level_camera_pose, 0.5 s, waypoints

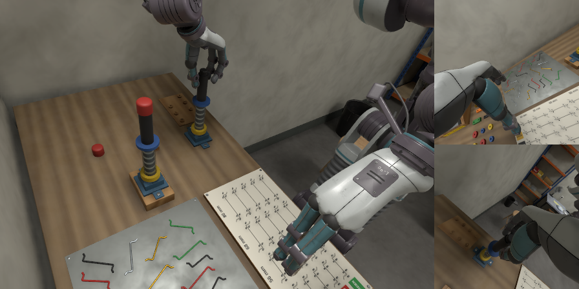R 8 415 693, 1 100 -2, 71 1 71, 38, tips 21 29 153, 34 87 155, 9 87 154. L 203 389 220, 0 100 0, 84 0 55, 119, tips 21 13 152, 30 -130 154, 6 -130 154. Base. Camera 644, 8 69 72, 99 -11 0
R502604423501600498571501571038t500500500i500500500m500500500 L551597305500600500584500555119t500500500i500500500m500500500 B500500500

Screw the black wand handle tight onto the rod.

R502604423500600500553500585038i500499500 L551597305500600500583500555119
